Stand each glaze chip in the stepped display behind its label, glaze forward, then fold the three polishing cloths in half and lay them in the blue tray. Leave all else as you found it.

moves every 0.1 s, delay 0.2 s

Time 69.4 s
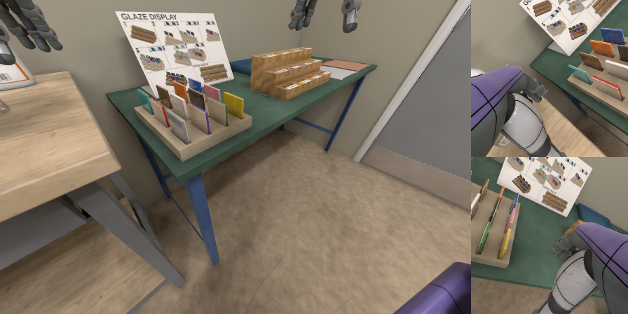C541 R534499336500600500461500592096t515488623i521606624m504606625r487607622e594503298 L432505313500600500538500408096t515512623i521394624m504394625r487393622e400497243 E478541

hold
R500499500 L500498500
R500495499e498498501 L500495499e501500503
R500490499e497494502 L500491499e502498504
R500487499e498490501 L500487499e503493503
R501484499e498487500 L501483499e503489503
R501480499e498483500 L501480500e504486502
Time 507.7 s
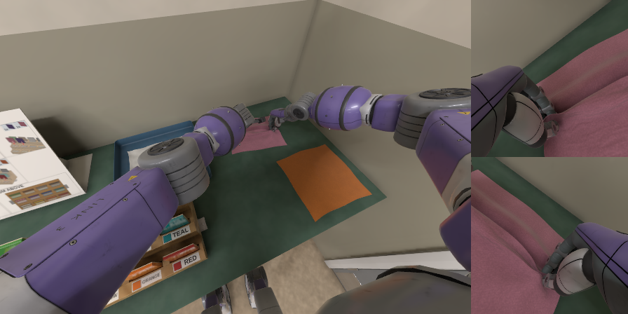C555 R544630383500600499463501593000t515549623i521562625m504564624r487558621e589546305 L498630372500600499537499407000t517457621i521443624m504442624r488443622e475557286 E485555

Li499510497r500501500
Lt501487495m500504499
hold
Lt501486494i500510496r500501500
Lt501485494m501505498
R502501500 L498500500500499500500r500501500
R501497501 L499496499e485499505
R500493502500499500500 L501492497500499500500i499511496r500501500e481497506
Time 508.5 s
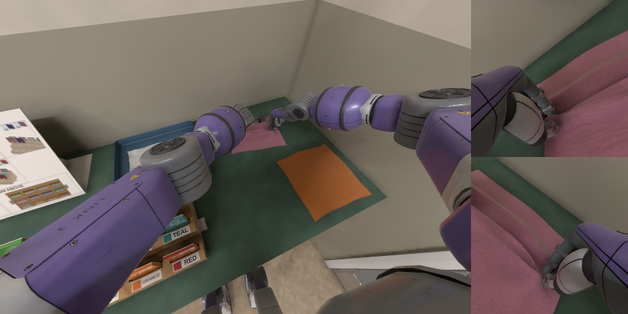C555 R544630383500600499463501593000t515549623i521562625m504564624r487558621e589546305 L498630373500600500537500407000t517457622i521444624m504444624r488446622e476557286 E485555

R499489503501498500500 L501489496500498500500e482498505
R499489503 L501489495
R498489502500499500500 L501489496500499500500
R498489502500499500500 L501489496500499500500
R499489501 L501489496
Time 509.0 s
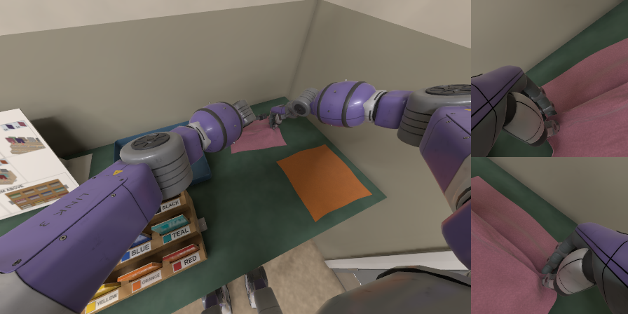C555 R544626384500600499462501592000t515549622i521562625m504563624r487558621e589545305 L498626371500600500539500408000t517457622i522443625m504443624r488447622e466556288 E485555

R500490501500499500500 L501489496
R499490501 L501489496499499500500
R499489501 L501489496
R500489501 L501489496
R500493501 L500492497
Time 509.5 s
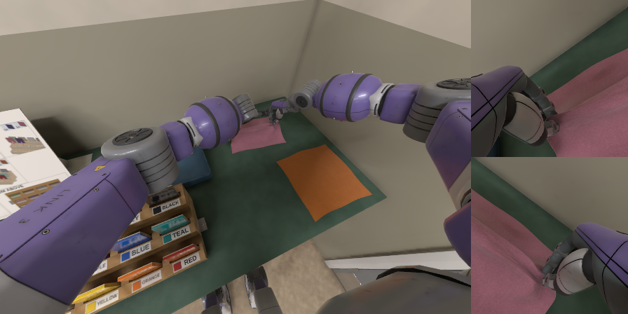C555 R544620384500600500460501592000t515549622i521562625m504563624r487558621e591542305 L498620369500600500540500409000t517457622i522443625m504443624r488447622e461555289 E485555

R499497500500499500500 L500497498
hold
hold
hold
hold
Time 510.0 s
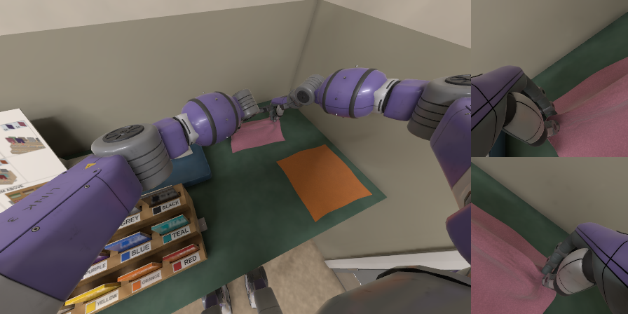C555 R543617385501600500459501591000t515549622i521562625m504563624r487558621e591540305 L499616367500600499541499409000t517457622i522443625m504443624r488447622e458554290 E485555

R499494500 L500494500
R499487500 L499487499
R498481500 L498481499
R498476499 L498476498e490487504
R498471499 L498471498e488484505
R496468498500499500500 L497468497e488485504
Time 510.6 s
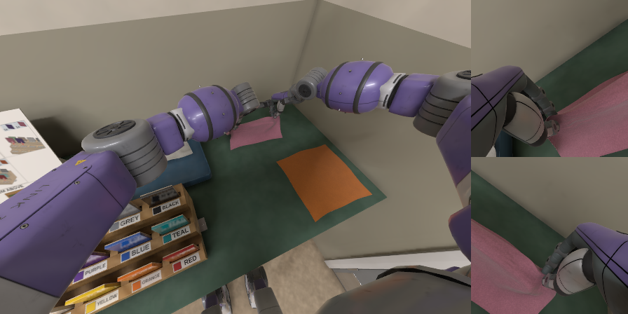C555 R543610385500600500459500591000t515549622i521562625m504563624r487558621e592538304 L498610367500600500541500409000t517457622i522443625m504443624r488447622e456552290 E485555

R494468497 L495468496500499500500e486486503
R490469496500499501500 L491470494
R482480491 L482481490500500500500
R475488487 L475489486
R471495484 L471496484
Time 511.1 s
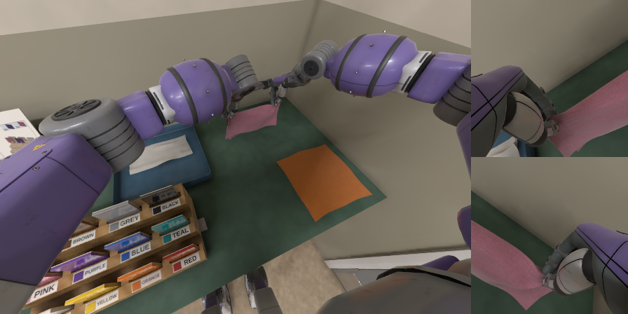C555 R539593383500600500458500591000t515549622i520562625m504563624r487558621e595532303 L495593364500600500541500409000t517457622i522443625m504443624r488447622e448544292 E485555

R471497484 L471498484
R470499484e491497506 L471498484e467499490
R470499484 L471498484e468497489
R471498484 L471499484e469499487
R471499483 L470499484e469500486
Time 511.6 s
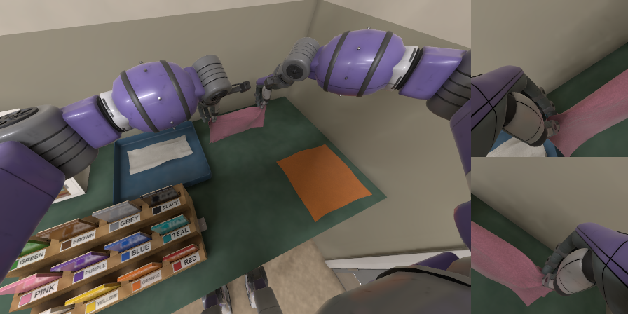C555 R523591374500600500458500591000t515549622i520562625m504563624r487558621e592531305 L479591356500600501541501409000t517457622i522443625m504443624r488447622e429544288 E485555

R470498483 L470498484e470499484
R470499483 L471498484
R470498483 L471499483
R470500483 L471500482
R471499483 L471499482
